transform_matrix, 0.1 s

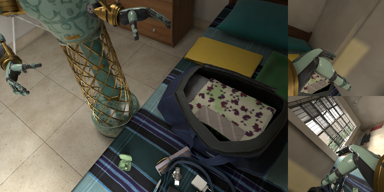R 381 -94 979, 34 94 -5, 93 -34 -10, 81, tips 13 -10 103, 18 89 104, 3 90 105. L 402 306 1085, 93 34 -17, 34 -94 0, 81, tips 13 10 103, 18 -89 104, 3 -89 105. Camera 841 255 1397, -59 -1 -81, 14 98 -11
right matrix: 0.116 0.933 0.340 0.381 0.015 -0.344 0.939 -0.094 0.993 -0.104 -0.054 0.979; gripper: 0.081; thumb: 0.013 -0.010 0.103; index: 0.018 0.089 0.104; middle: 0.003 0.090 0.105
left matrix: 0.163 0.343 0.925 0.402 0.058 -0.939 0.338 0.306 0.985 -0.002 -0.173 1.085; gripper: 0.081; thumb: 0.013 0.010 0.103; index: 0.018 -0.089 0.104; middle: 0.003 -0.089 0.105

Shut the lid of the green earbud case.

right matrix: 0.116 0.933 0.340 0.381 0.015 -0.344 0.939 -0.094 0.993 -0.103 -0.054 0.967
left matrix: 0.162 0.343 0.925 0.402 0.059 -0.939 0.338 0.306 0.985 -0.001 -0.173 1.073
